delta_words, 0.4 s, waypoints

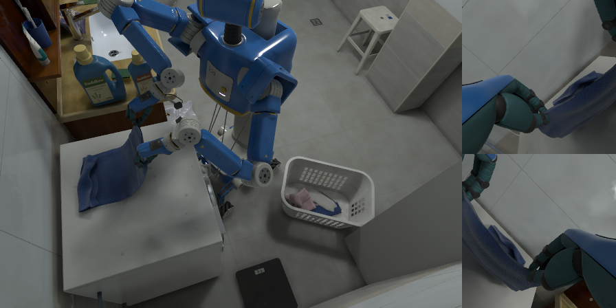R -315 874 655, -32 94 -15, -84 -35 -41, 0, tips 17 40 124, 21 54 125, 5 51 123. L -259 875 481, -33 94 -11, 89 35 29, 0, tips 16 -46 123, 22 -56 124, 5 -53 124. Base. Camera 1909, 4 86 51, 100 -4 0

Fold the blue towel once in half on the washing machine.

R left 59 up 85 near 17 tipnear 5 tipleft 10t502529485i499479490m500493497 L left 58 up 85 near 17 tipnear 3 tipleft 11 open 1t503473486i499516493m500509495 B500500500
